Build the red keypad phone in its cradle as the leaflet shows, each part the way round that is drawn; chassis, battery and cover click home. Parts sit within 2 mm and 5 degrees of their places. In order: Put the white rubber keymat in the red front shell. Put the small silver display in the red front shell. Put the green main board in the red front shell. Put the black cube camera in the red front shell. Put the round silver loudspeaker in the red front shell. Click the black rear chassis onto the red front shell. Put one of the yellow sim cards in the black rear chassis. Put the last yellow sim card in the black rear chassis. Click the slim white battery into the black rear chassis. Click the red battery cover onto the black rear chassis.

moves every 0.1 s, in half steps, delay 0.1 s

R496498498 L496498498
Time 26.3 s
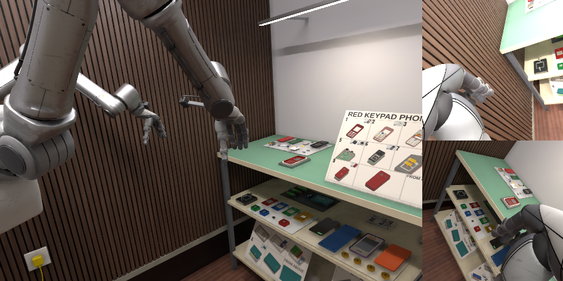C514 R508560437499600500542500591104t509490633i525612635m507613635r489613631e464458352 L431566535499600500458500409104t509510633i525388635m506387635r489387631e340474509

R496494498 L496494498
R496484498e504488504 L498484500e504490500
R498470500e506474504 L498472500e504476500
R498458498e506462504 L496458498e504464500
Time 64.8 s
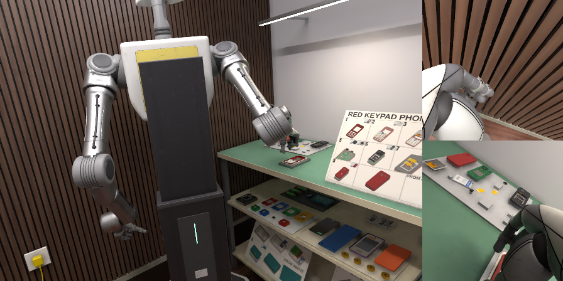C514 R585607570490599510570500571024t515522623i517578623m507547579r489544571e545550462 L392678533557566549581464454104t509510633i525388635m506387635r489387631e401567448

R496490578500460500500e609476548
R497494576502460500500
R498496578502460500500
R498498580500460500500
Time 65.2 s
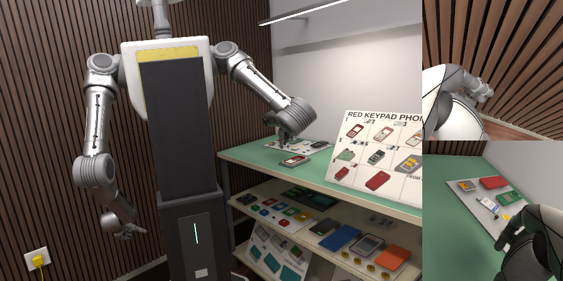C514 R584606586488599506547500588029t515520622i516582623m507547580r489544571e567546471 L392678533557566549581464454104t509510633i525388635m506387635r489387631e401567448

R498498582500460500500
R498498582502460500500
R498498580502460500500
R496498580500460500500
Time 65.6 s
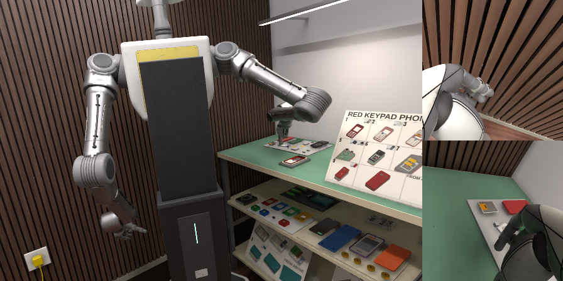C514 R584606602487599503519500598029t515520622i516582623m507547580r489544571e586540487 L392678533557566549581464454104t509510633i525388635m506387635r489387631e401567448

R496500580500460500500
R496502580502460502500
R494502578502460502500
R494502578500462500500
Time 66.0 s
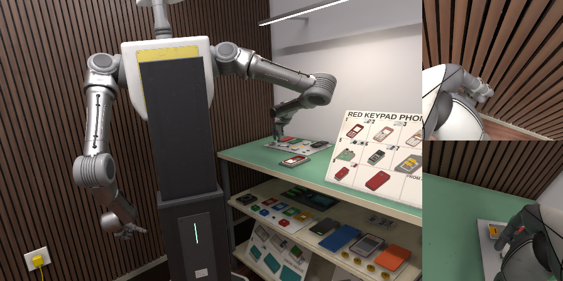C514 R583606618486599498490500600029t515520622i516582623m507547580r489544571e602529509 L392678533557566549581464454104t509510633i525388635m506387635r489387631e401567448

R494504578500462500500
R496508578502462500500
R501510576502462500500e504478615
R499514568502466500500
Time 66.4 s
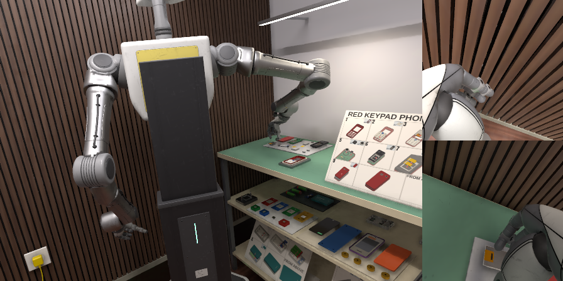C514 R582608634487599495463500593029t515520622i516582623m507547580r489544571e610517535 L392678533557566549581464454104t509510633i525388635m506387635r489387631e401567448

R497520546500476500500
R496524524500486500500
R497516508
hold
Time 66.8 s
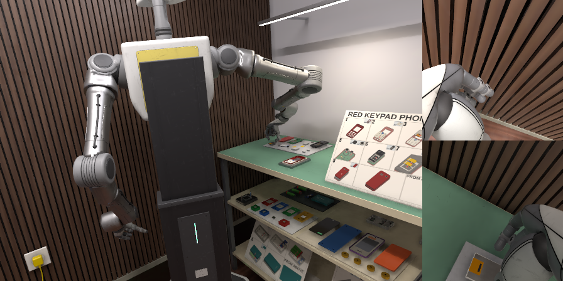C514 R582613643487599493449500586029t515520622i516582623m507547580r489544571e607522548 L392678533557566549581464454104t509510633i525388635m506387635r489387631e401567448

hold
hold
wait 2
R498498498
R498496496
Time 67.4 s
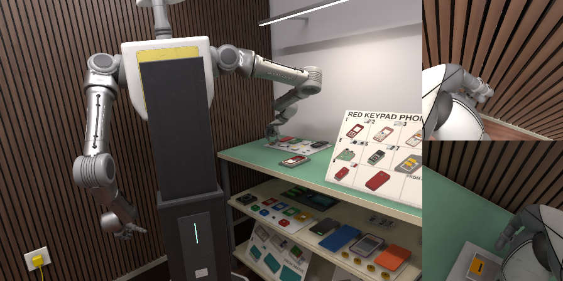C514 R582613643488599493449500586029t515520622i516582623m507547580r489544571e606523549 L392678533557566549581464454104t509510633i525388635m506387635r489387631e401567448

R498496496
hold
hold
R498506498
R498512496
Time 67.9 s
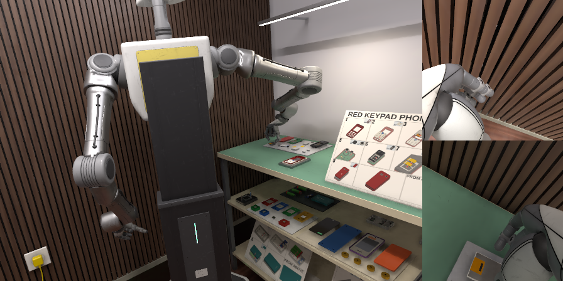C514 R582613643488599493449500586029t515520622i516582623m507547580r489544571e607523548 L392678533557566549581464454104t509510633i525388635m506387635r489387631e401567448

R498514496500500498500
R498512498
hold
hold
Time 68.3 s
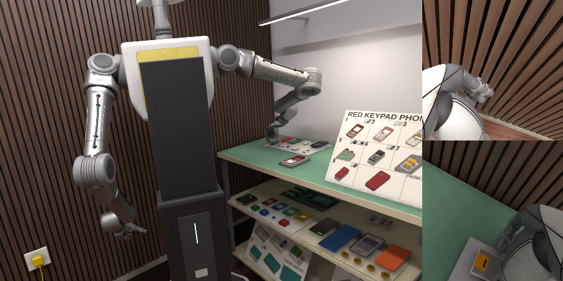C514 R582616642488599493449500586029t515520622i516582623m507547580r489544571e606525548 L392678533557566549581464454104t509510633i525388635m506387635r489387631e401567448

hold
Rt501504500i501497500
Rt501508500i501493500
Rt502511500i501490500
Rt502511500i501489500
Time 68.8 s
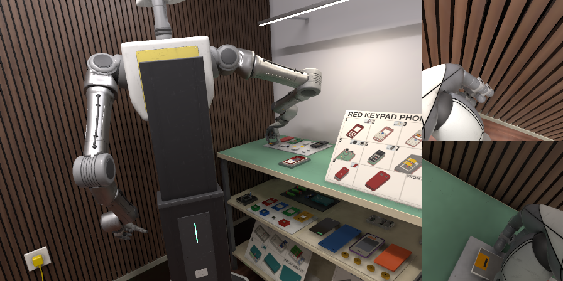C514 R582616642488599493449500586024t515523622i517580623m507547580r489544571e606525548 L392678533557566549581464454104t509510633i525388635m506387635r489387631e401567448

Rt500502499i500498499
Rt500504498i501496498m500500498r500500498
R498498500t500504498m500500496r500500497
R498492500t500507498i501493498r500500497
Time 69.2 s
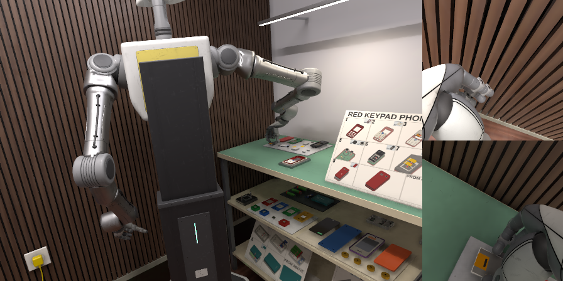C514 R582616642489599493449500586017t516528622i517575623m507547580r489544571e606525548 L392678533557566549581464454104t509510633i525388635m506387635r489387631e401567448

R498486500t500507498i501492498m500500496r500500497
R498484500t500508498i501492498m500500497r500500497
R498486500t500508498m500500497r500500497
Rt500508498m500500497r500500497
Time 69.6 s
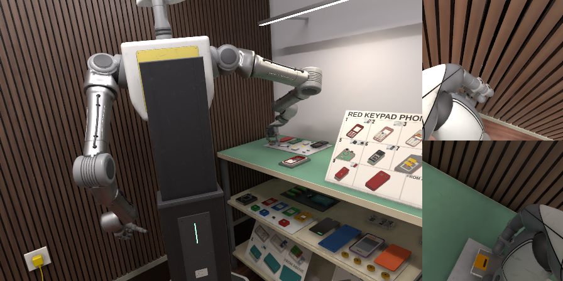C514 R582614642489599493449500586016t516528622i517574623m507547575r489544567e606523548 L392678533557566549581464454104t509510633i525388635m506387635r489387631e401567448

hold
Rt500508498m500500497r500501497
hold
R500488494t500508498m500501497r500501497
